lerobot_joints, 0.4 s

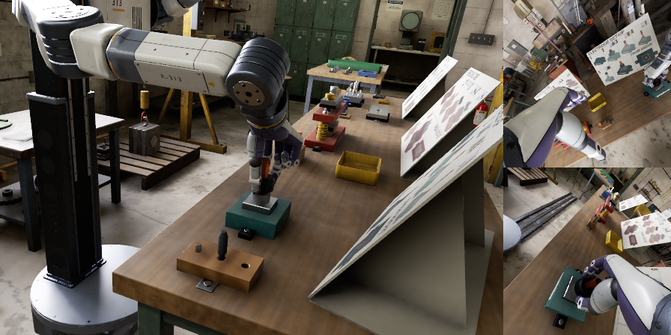R joints 77 37 -69 38 111 -88 -88, 658 -334 930, 0 1 -100, 7 100 1, 36, tips 16 22 125, 24 72 126, 6 74 126, -10 40 66, -22 39 60. L joints 123 9 -82 84 85 -97 75, 518 -59 1268, 0 0 -100, -100 0 0, 96, tips 15 12 123, 21 -106 124, 4 -106 125, -13 -107 122, -28 -104 102. Torso joints 684. Camera 832 -931 1192, -29 89 -36, 93 35 10
{"right_j1.pos": 77.3, "right_j2.pos": 37.3, "right_j3.pos": -69.2, "right_j4.pos": 38.2, "right_j5.pos": 111.1, "right_j6.pos": -88.3, "right_j7.pos": -87.7, "right_grip.pos": 37, "right_thumb_x.pos": 15.5, "right_thumb_y.pos": 22.0, "right_thumb_z.pos": 124.7, "right_index_x.pos": 23.6, "right_index_y.pos": 72.2, "right_index_z.pos": 125.8, "right_middle_x.pos": 5.9, "right_middle_y.pos": 73.5, "right_middle_z.pos": 125.5, "right_ring_x.pos": -9.9, "right_ring_y.pos": 40.2, "right_ring_z.pos": 66.3, "right_little_x.pos": -21.6, "right_little_y.pos": 39.1, "right_little_z.pos": 59.6, "left_j1.pos": 123.2, "left_j2.pos": 8.8, "left_j3.pos": -82.2, "left_j4.pos": 83.9, "left_j5.pos": 85.4, "left_j6.pos": -96.9, "left_j7.pos": 74.6, "left_grip.pos": 100, "left_thumb_x.pos": 15.1, "left_thumb_y.pos": 12.0, "left_thumb_z.pos": 123.1, "left_index_x.pos": 21.1, "left_index_y.pos": -105.7, "left_index_z.pos": 124.2, "left_middle_x.pos": 4.0, "left_middle_y.pos": -106.2, "left_middle_z.pos": 125.3, "left_ring_x.pos": -12.5, "left_ring_y.pos": -106.9, "left_ring_z.pos": 121.6, "left_little_x.pos": -28.1, "left_little_y.pos": -104.4, "left_little_z.pos": 102.2, "t1.pos": 684.0}

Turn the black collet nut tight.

{"right_j1.pos": 78.2, "right_j2.pos": 35.3, "right_j3.pos": -69.5, "right_j4.pos": 34.6, "right_j5.pos": 110.2, "right_j6.pos": -90.9, "right_j7.pos": -92.1, "right_grip.pos": 20, "right_thumb_x.pos": 16.2, "right_thumb_y.pos": 39.2, "right_thumb_z.pos": 119.9, "right_index_x.pos": 22.7, "right_index_y.pos": 62.8, "right_index_z.pos": 123.7, "right_middle_x.pos": 5.8, "right_middle_y.pos": 66.0, "right_middle_z.pos": 122.8, "right_ring_x.pos": -9.9, "right_ring_y.pos": 40.2, "right_ring_z.pos": 63.2, "right_little_x.pos": -20.6, "right_little_y.pos": 39.1, "right_little_z.pos": 56.6, "left_j1.pos": 123.1, "left_j2.pos": 8.8, "left_j3.pos": -82.1, "left_j4.pos": 83.9, "left_j5.pos": 85.4, "left_j6.pos": -96.8, "left_j7.pos": 74.6, "left_grip.pos": 100, "left_thumb_x.pos": 15.1, "left_thumb_y.pos": 12.0, "left_thumb_z.pos": 123.1, "left_index_x.pos": 21.1, "left_index_y.pos": -105.7, "left_index_z.pos": 124.2, "left_middle_x.pos": 4.0, "left_middle_y.pos": -106.2, "left_middle_z.pos": 125.3, "left_ring_x.pos": -12.5, "left_ring_y.pos": -106.9, "left_ring_z.pos": 121.6, "left_little_x.pos": -28.1, "left_little_y.pos": -104.4, "left_little_z.pos": 102.2, "t1.pos": 684.1}
